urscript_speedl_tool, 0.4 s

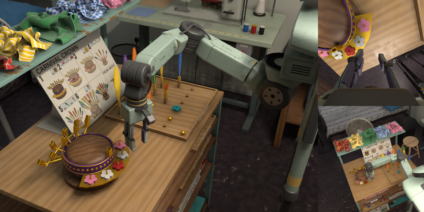R -64 740 909, -1 100 1, 81 0 58, 41. Base. Camera 874, 0 56 83, 100 -1 0

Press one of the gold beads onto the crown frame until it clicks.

speedl(in_tool([0.123, 0.186, 0.057, -0.04, 0.04, 0.56]), a=5)
rq_move(169)
set_base([0.000, 0.000, 0.000])
